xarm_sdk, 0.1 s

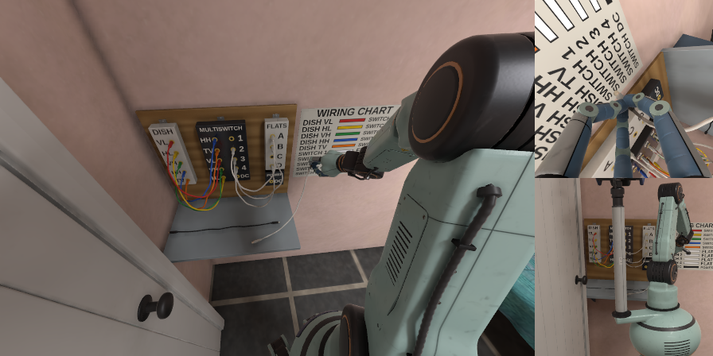R 477 -231 1089, 80 5 -59, -25 93 -26, 0, tips 0 -2 142, 9 2 146, -9 2 146. Base. Head -25 43. Camera 47 175 1544, 66 -31 -69, -42 -91 0
arm.set_servo_cartesian([477.3, -231.5, 1088.5, -156.0, 49.5, -146.2])
arm.set_gripper_position(0)
arm.move_thumb(0.0, -1.8, 142.4)
arm.move_index(9.1, 2.1, 146.0)
arm.move_middle(-8.7, 2.4, 145.9)
base.move(0.0, 0.0, 0.0)
head.move(-24.9, 43.5)

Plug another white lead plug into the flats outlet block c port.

arm.set_servo_cartesian([488.0, -205.5, 1093.6, -156.4, 57.3, -140.0])
arm.set_gripper_position(230)
arm.move_thumb(0.0, 19.0, 126.5)
arm.move_index(-26.8, -15.6, 112.2)
arm.move_middle(27.1, -15.5, 112.1)
